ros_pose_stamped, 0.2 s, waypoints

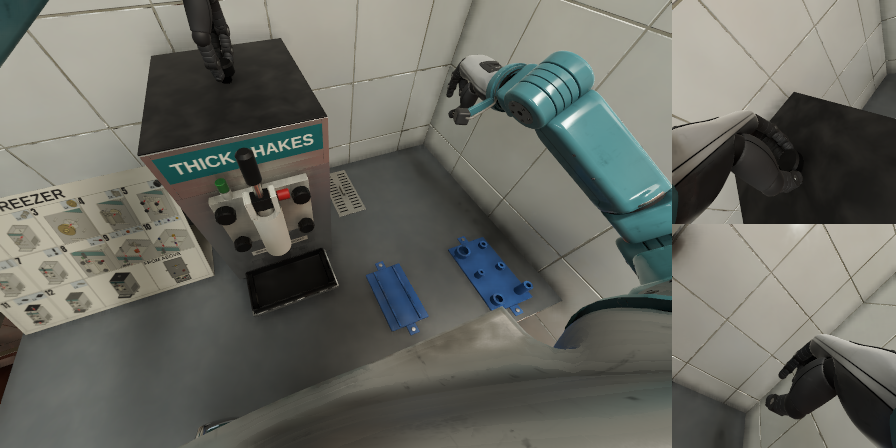R 532 -433 1058, 47 -16 -87, 83 -24 50, 17, tips 15 24 124, 15 69 126, 6 43 74. L 605 -4 1164, 0 -2 -100, -97 26 -1, 29, tips 15 -23 124, 24 -68 126, 6 -67 125. Base. Camera 139 -25 1343, 53 -20 -82, -35 -94 0
right_pose: {position: {x: 0.5320, y: -0.4334, z: 1.0576}, orientation: {x: 0.772, y: 0.580, z: 0.148, w: 0.212}}
right_gripper: {position: 0.0167}
right_thumb: {thumb_x: 0.0150, thumb_y: 0.0243, thumb_z: 0.1242}
right_index: {index_x: 0.0152, index_y: 0.0690, index_z: 0.1256}
right_middle: {middle_x: 0.0062, middle_y: 0.0431, middle_z: 0.0743}
left_pose: {position: {x: 0.6054, y: -0.0044, z: 1.1644}, orientation: {x: 0.609, y: -0.793, z: 0.011, w: 0.005}}
left_gripper: {position: 0.0290}
left_thumb: {thumb_x: 0.0149, thumb_y: -0.0233, thumb_z: 0.1241}
left_index: {index_x: 0.0237, index_y: -0.0677, index_z: 0.1258}
left_middle: {middle_x: 0.0060, middle_y: -0.0670, middle_z: 0.1252}
base: {forward: 0.0000, left: 0.0000, turn_left: 0.000}

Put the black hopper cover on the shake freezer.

right_pose: {position: {x: 0.5417, y: -0.4062, z: 1.0202}, orientation: {x: 0.691, y: 0.665, z: 0.131, w: 0.251}}
right_gripper: {position: 0.0181}
right_thumb: {thumb_x: 0.0151, thumb_y: 0.0232, thumb_z: 0.1242}
right_index: {index_x: 0.0151, index_y: 0.0698, index_z: 0.1256}
right_middle: {middle_x: 0.0061, middle_y: 0.0431, middle_z: 0.0743}
left_pose: {position: {x: 0.6048, y: -0.0029, z: 1.1764}, orientation: {x: 0.609, y: -0.793, z: 0.011, w: 0.006}}
left_gripper: {position: 0.0350}
left_thumb: {thumb_x: 0.0150, thumb_y: -0.0206, thumb_z: 0.1241}
left_index: {index_x: 0.0239, index_y: -0.0703, index_z: 0.1258}
left_middle: {middle_x: 0.0060, middle_y: -0.0694, middle_z: 0.1252}
base: {forward: -0.0004, left: 0.0000, turn_left: 0.000}
